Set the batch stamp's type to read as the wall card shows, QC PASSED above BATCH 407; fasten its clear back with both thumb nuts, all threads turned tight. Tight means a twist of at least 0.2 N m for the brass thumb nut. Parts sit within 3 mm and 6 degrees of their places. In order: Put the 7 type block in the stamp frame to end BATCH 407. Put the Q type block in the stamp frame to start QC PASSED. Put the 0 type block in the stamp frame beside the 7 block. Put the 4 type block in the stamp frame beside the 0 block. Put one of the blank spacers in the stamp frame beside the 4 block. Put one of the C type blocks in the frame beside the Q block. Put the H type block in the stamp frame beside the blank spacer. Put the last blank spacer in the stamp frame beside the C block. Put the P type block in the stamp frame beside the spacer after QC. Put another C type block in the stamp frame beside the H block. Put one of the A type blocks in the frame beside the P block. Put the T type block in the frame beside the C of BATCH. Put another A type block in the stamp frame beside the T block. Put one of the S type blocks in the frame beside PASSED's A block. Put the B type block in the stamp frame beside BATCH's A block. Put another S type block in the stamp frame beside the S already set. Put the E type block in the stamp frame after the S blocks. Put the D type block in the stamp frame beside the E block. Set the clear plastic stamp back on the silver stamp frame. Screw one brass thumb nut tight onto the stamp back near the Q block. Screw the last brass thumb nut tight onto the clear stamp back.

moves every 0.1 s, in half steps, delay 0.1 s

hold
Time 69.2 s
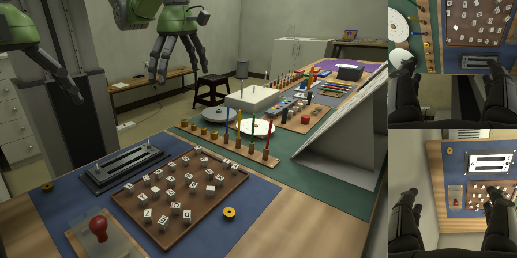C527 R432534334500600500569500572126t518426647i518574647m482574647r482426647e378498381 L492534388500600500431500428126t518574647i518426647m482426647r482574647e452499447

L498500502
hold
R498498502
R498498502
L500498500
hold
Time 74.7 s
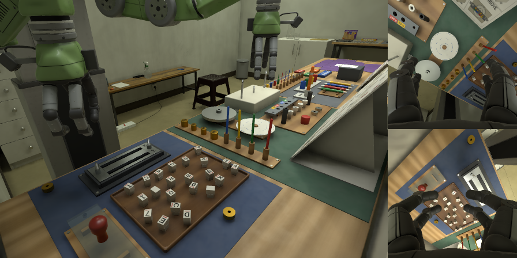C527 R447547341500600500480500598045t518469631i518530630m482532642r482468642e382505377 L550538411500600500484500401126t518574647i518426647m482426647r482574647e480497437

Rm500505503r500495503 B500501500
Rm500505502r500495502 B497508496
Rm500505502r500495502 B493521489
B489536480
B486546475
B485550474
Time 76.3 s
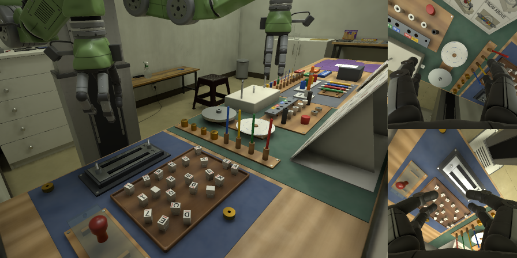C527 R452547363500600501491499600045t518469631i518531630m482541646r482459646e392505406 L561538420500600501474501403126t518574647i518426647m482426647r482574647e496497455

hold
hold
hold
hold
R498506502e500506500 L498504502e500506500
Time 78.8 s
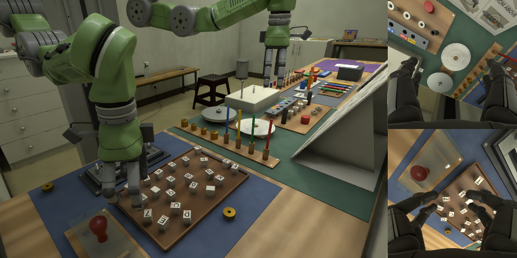C527 R470577328499600501490498599045t518469631i518531630m482541646r482459646e416519382 L562547422500600500474500403126t518574647i518426647m482426647r482574647e496505455

R502516494
R498506500
hold
hold
hold
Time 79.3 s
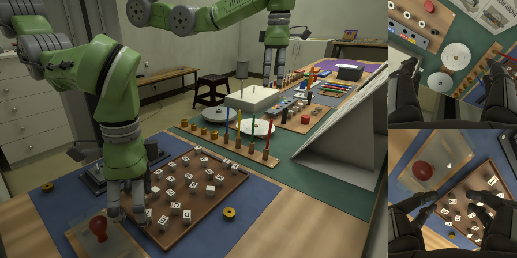C527 R472582325500600500490500599045t518469631i518531630m482541646r482459646e418520380 L562547422500600500474500403126t518574647i518426647m482426647r482574647e496505455

Rm500488501r500512501 L498498500
hold
Rm500488500r500512500
Rm500489499r500511499
hold
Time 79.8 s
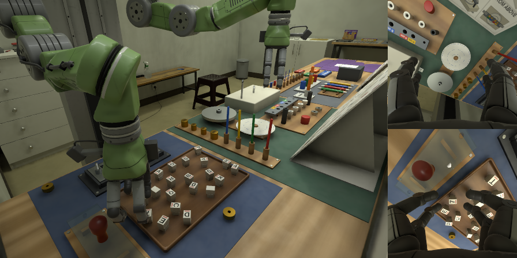C527 R472582325500600500490500599045t518469631i518531630m482530647r482470647e417521380 L562547422500600500474500403126t518574647i518426647m482426647r482574647e496505455

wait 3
Rr500501500
hold
hold
R500510502
R500522502
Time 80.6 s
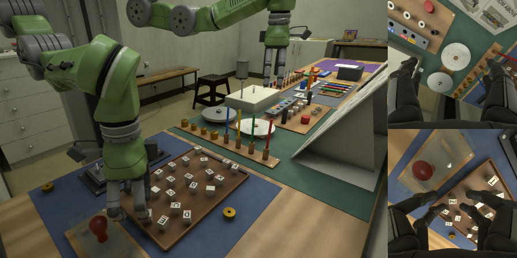C527 R472582325500600500490500599045t518469631i518531630m482522646r482479646e418521380 L562547422500600500474500403126t518574647i518426647m482426647r482574647e496505455

R500526502
R498522502
R498512502
hold
hold
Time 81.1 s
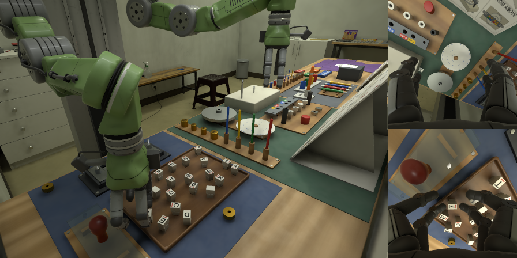C527 R472587326499600500490500599045t518469631i518531630m482522646r482479646e418522380 L562547422500600500474500403126t518574647i518426647m482426647r482574647e496505455

hold
Rm500496501r500504501
R498500500
Rm500496501r500504501
Rm500496501r500504501
Rm500495500r500505500
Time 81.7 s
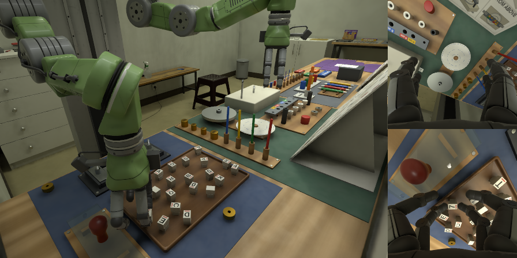C527 R472587325500600500490500599045t518469631i518531630m482518648r482483648e418522380 L562547422500600500474500403126t518574647i518426647m482426647r482574647e496505455

Rm500494500r500506500
Rm500494499r500506499
Rm500493499r500507499
Rm500493498r500507498
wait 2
R498486502
R498472502
R494458506500498500500
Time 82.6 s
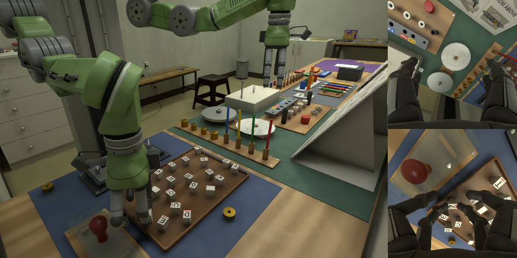C527 R472586326500600500490500599045t518469631i518531630m482516649r482485649e418522380 L562547422500600500474500403126t518574647i518426647m482426647r482574647e496505455

R483454515502492500500
R465464537504482500500
R444482560506470500500
R427494580506460502500
R417498591506454502500
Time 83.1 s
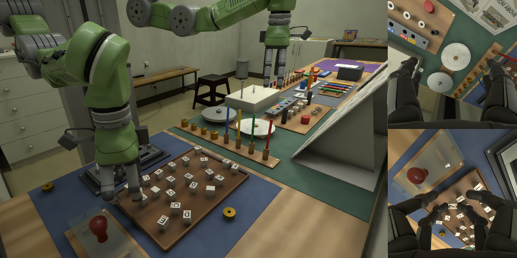C527 R467578331500600501481499598045t518469631i518531630m482516649r482485649e412521386 L562547422500600500474500403126t518574647i518426647m482426647r482574647e496505455

R413500597508452504500
R415502597508452504500
R419502591508452506500
R427502584506456506500
R446502562504468504500e450476544 Le500502500
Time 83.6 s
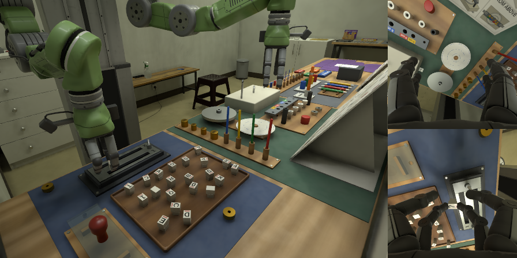C527 R445577356496600506441493580045t518469631i518531630m482516649r482485649e392520406 L562547422500600500474500403126t518574647i518426647m482426647r482574647e496505455

R465506539504480502500
R483512517
R494518506502498502500
R498518502
R498516502
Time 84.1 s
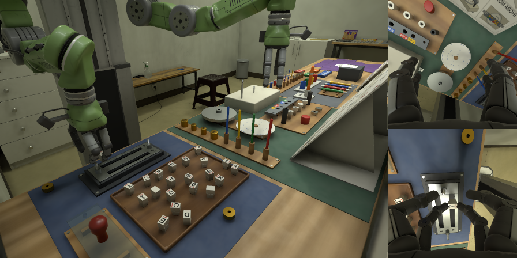C527 R437579365493600507429490569045t518469631i518531630m482516649r482485649e385518413 L562547422500600500474500403126t518574647i518426647m482426647r482574647e496506455

hold
R498502502
hold
hold
R498502498500500498500
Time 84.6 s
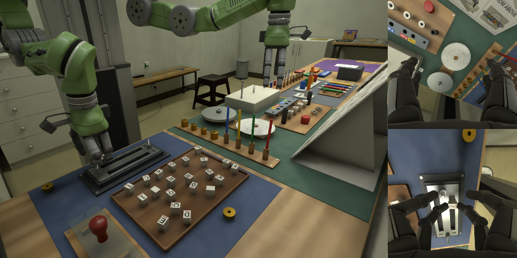C527 R437581365493599507429490569045t518469631i518531630m482516649r482485649e385519413 L562547422500600500474500403126t518574647i518426647m482426647r482574647e496506455

R498504498
R498504498500500498500
R498504500
R498504500
hold
